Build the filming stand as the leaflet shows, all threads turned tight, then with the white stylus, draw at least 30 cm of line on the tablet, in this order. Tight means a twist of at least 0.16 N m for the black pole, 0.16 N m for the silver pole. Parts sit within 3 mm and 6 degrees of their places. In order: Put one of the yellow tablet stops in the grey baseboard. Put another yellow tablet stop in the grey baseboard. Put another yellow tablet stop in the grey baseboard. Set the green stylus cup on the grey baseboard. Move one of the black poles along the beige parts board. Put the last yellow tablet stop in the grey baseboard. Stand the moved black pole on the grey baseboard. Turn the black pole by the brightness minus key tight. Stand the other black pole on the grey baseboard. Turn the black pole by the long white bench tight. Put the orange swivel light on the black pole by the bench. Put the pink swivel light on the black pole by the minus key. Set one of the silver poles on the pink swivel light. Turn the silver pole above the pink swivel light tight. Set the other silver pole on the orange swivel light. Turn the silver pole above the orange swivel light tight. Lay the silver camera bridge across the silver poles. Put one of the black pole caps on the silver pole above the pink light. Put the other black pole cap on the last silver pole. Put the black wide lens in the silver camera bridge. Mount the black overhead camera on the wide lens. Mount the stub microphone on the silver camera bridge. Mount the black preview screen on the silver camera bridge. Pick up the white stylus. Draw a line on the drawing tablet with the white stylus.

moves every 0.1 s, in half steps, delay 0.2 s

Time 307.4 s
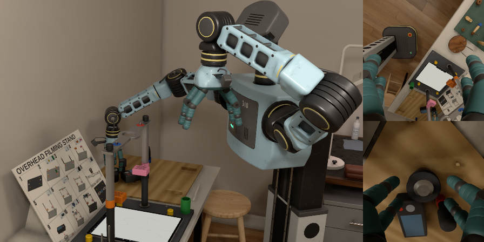C517 R437687684500600500458500591063t518460631i519540631m481540631r481461631e504595687 L522578503500600500404500471112t519566631i519434631m481434631r481566631e577554460

hold
hold
R502500499t500506500i500494500m500494500r500506500
Rt500512500i500488500m500488500r500512500
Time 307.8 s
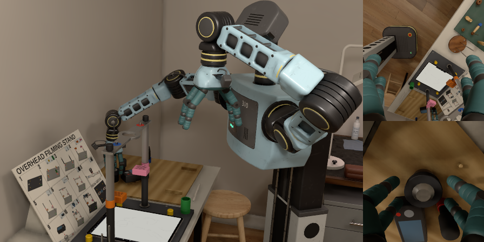C517 R437690684500600500458500591063t518460631i519540631m481540631r481461631e503596686 L522578503500600500404500471112t519566631i519434631m481434631r481566631e577554460

Rt500512500i500488500m500488500r500512500
R502500499t500512500i500488500m500488500r500512500
Rt500513500i500488500m500488500r500512500
Rt500501500i500497500m500499500r500501500
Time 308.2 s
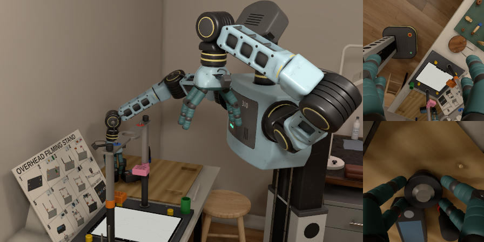C517 R437690684500600500458500591043t518471631i519530631m481530631r481470631e503596686 L521578503500600500404500471112t519566631i519434631m481434631r481566631e577554460

Rt500518493i500472490m500472490r500527490
R503496501t500534482i500450469m500450469r500548470
R503476498t500544471i500442449m500441449r500557450
R502448492t500542473r500556451
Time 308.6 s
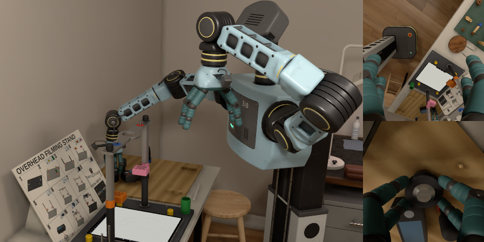C517 R437690684500600500458500591036t519475631i519527631m481528631r481474631e503596686 L522578503500600500404500471112t519566631i519434631m481434631r481566631e577554460

R499416477t499540474r500555452
R496392460t498538476m500442449
R496378441
R494376428
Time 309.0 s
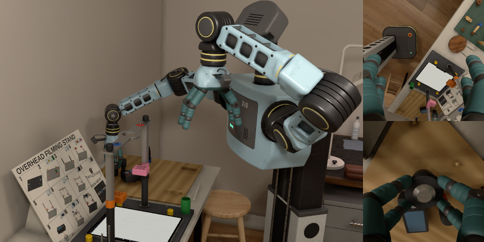C517 R436681682500600500458500591032t520478629i519526631m481527631r481475630e506594688 L521577503500600500404500471112t519566631i519434631m481434631r481566631e577554460

R496378415i500444450m500443450
R499382408
R504386402
R509390399
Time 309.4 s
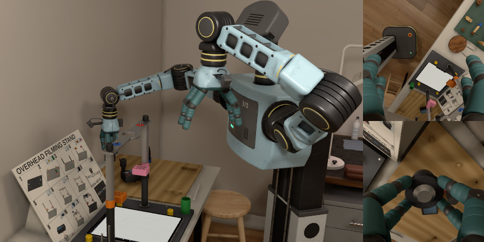C517 R435660669499600500458500591032t520478629i519526631m481527631r481475630e508590690 L521578503500600500404500471112t519566631i519434631m481434631r481566631e577554460

R513392397
R516394395e465470470
R519396393
R525400391
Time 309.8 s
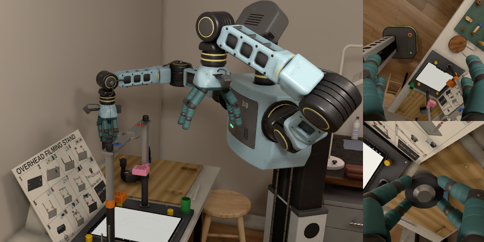C517 R436641652499600500458500591032t520478629i519526631m481527631r481475630e505586688 L521578503500600500404500471112t519566631i519434631m481434631r481566631e577554460

R530402391
R536404389
R541408389
R545412388e459460443
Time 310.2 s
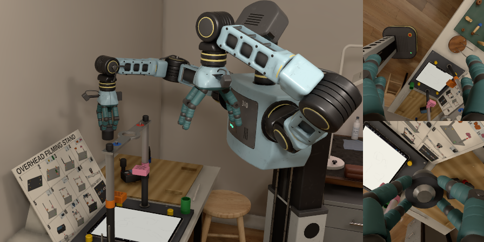C517 R439624634499600500458499591032t520478629i519526631m481527631r481475630e499581683 L521578503500600500404500471112t519566631i519434631m481434631r481566631e577554460

R551416387e465452442
R557418388e466452436
R564426388
R570434391
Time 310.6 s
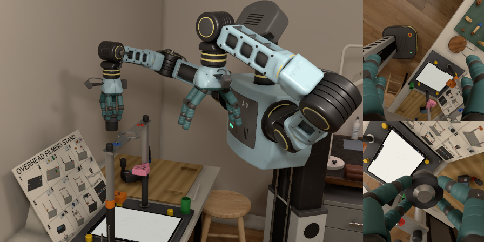C517 R447609614499600500458499591032t520478629i519526631m481527631r481475630e493574674 L521578503500600500404500471112t519566631i519434631m481434631r481566631e577553460

R575454398
R571474410t498538477m501443449r501555452
R556502436499500498500
R536520460
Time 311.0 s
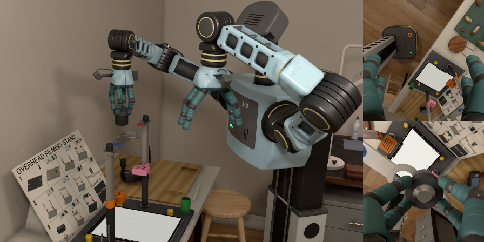C517 R458598595499600501458499591032t520478629i519526631m481527631r481475630e488567663 L522578502500600500404500471112t519566631i519434631m481434631r481566631e577554460

R518522484
hold
hold
R504500502
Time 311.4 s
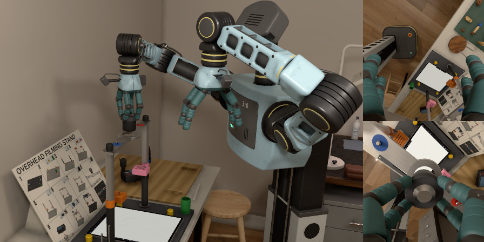C517 R464601588500600501458499591032t520478629i519526631m481527631r481475630e486566658 L522578502500600500404500471112t519566631i519434631m481434631r481566631e577554460

hold
hold
R501506502503500501500
R502516503t498538478i501444449m501443449r501555452
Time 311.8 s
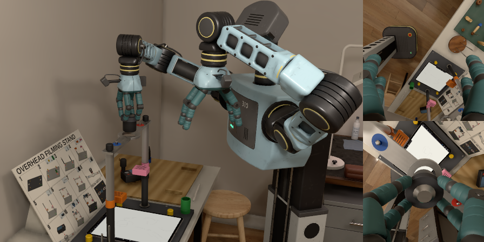C517 R464601588500600500458500591032t520478629i519526631m481527631r481475630e486567659 L522578502500600500404500471112t519566631i519434631m481434631r481566631e577554460

R502524503504500502500
R504526502
R503526501
R503526501
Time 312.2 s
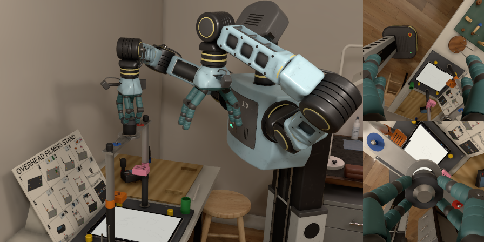C517 R464604588499600502458498591032t520478629i519526631m481527631r481475630e485567659 L522578502500600500404500471112t519566631i519434631m481434631r481566631e577554460

R501526502e500504504
R501528502i501444449m501443449r501555452
R501526502i501444449m501443449r501555452
R504526502i501444449m501443449r501555452
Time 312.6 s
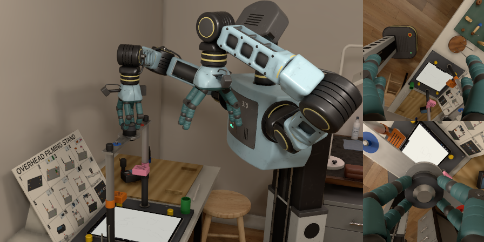C517 R464609588499600502458498591032t520478629i519526631m481527631r481475630e485569659 L522578502500600500404500471112t519566631i519434631m481434631r481566631e577554460

Ri501444449m501443449r501555452
R503508501i501444449m501443449r501555452
Rt498538479i501444449m501443449r501555452
Ri501444449m501443449r501555452
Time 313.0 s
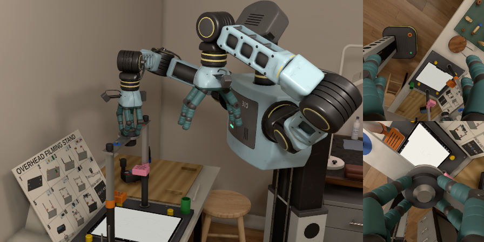C517 R464613588499600502458498591032t520478629i519526631m481527631r481475630e485570660 L522578502500600500404500471112t519566631i519434631m481434631r481566631e577554460

Ri501444449m501443449r502555452
Rt499530486i502451466m502450466r502548468
R501500502t499511497i501480494m501479494r501519494
R501498502t500499500i500501500m500501500r500499500
Rt500497500i500503500m500503500r500497500
R501494502t500496500i500505500m500505500r500496500
R502480503t499482501i500516500m500516500r500483500
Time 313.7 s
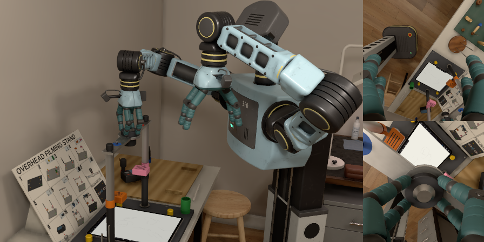C517 R464613588499600502458498591035t520476630i519527631m481528631r481474630e485570660 L522578502500600500404500471112t519566631i519434631m481434631r481566631e577554460

R499466510t499479501i500517499m500518499r500481500
R488462536t499485501i500512500m500511500r500487501
R474470567t499495500i500504500m500503500r500495500
R461486603
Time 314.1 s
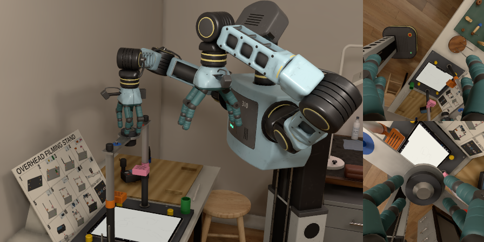C517 R464611588499600502458498591054t520466631i519536631m481537631r481465631e485569660 L521578502500600500404500471112t519566631i519434631m481434631r481566631e577554460

R457500627500498500500t500501500m500498500r500501500
R462516641t500501500
R469528645500496500500
R478538644e566534581
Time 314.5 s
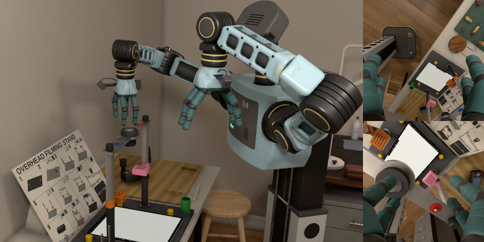C517 R458607603499600502458498591071t519456631i519543631m481544631r481456631e490571670 L522578502500600500404500471112t519566631i519434631m481434631r481566631e577554460

R485546645502496499500
R493554642
R498562639502496499500
R505570634
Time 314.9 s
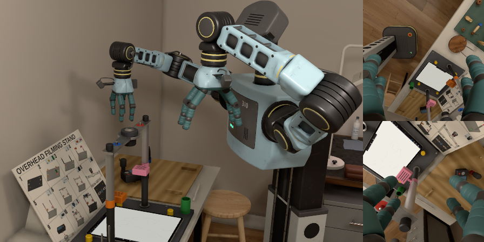C517 R453613629499600501456499590070t519457631i519543631m481543631r481457631e502578685 L522578503500600500404500471112t519566631i519434631m481434631r481566631e577554460

R510576631501496502500
R516582625
R520590620500496500500
R524598613
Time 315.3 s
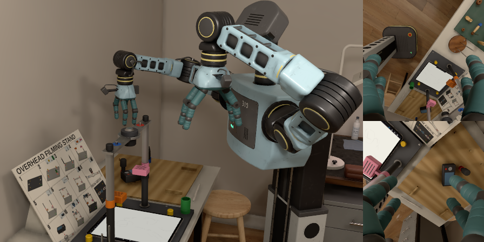C517 R454625652500600500454499589070t519457631i519543631m481543631r481457631e516585694 L521578503500600500404500471112t519566631i519434631m481434631r481566631e577554460

R526604604
R529612593503498501500e558516513
R529618583501496502500e546516509
R529626572
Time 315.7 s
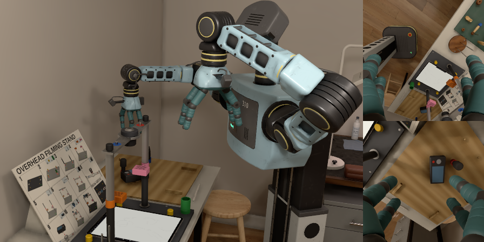C517 R457642673500600500453500588070t519457631i519543631m481543631r481457631e529589699 L522578503500600500404500471112t519566631i519434631m481434631r481566631e577554460

R527632561500496500500
R524634544
R518628531
R511606517501498502500
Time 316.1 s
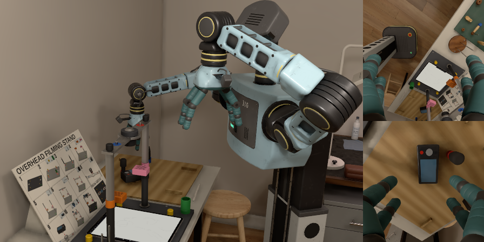C517 R461661685500600500451500587070t519457631i519543631m481543631r481457631e535591700 L522577503500600500404500471112t519566631i519434631m481434631r481566631e577553460

R507580507
R504546502
hold
hold
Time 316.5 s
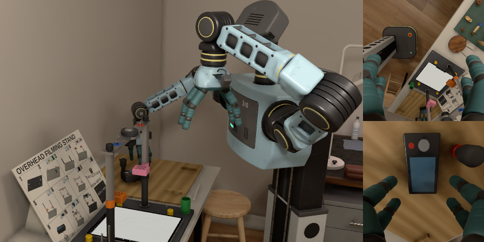C517 R464684691501600500450500587070t519457631i519543631m481543631r481457631e530591699 L521578503500600500404500471112t519566631i519434631m481434631r481566631e577553460

hold
hold
R498520494
R497542492
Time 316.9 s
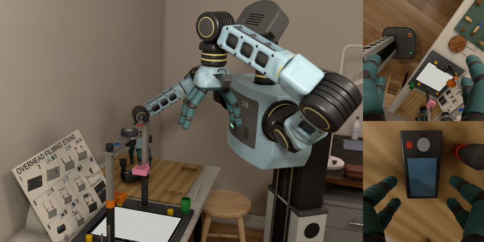C517 R464686691500600500450500587070t519457631i519543631m481543631r481457631e529591699 L522578503500600500404500471112t519566631i519434631m481434631r481566631e577553460

R497550492
R500540496
R502522499
hold
